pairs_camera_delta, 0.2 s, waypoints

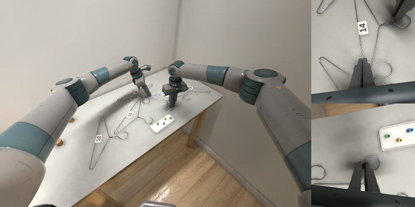R 105 12 804, 0 71 70, -94 23 -24, 9. L -45 -65 877, 37 62 69, 13 70 -70, 1. Base. Camera 589, 0 -71 -71

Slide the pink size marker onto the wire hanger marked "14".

R: position x=+1 y=+5 z=-3 rotation rx=-0.3 ry=+0.9 rz=+0.9 grip=-8 | L: position x=+0 y=+0 z=+0 grip=-1 | base forward=+0 left=+0 turn_left=+0.0
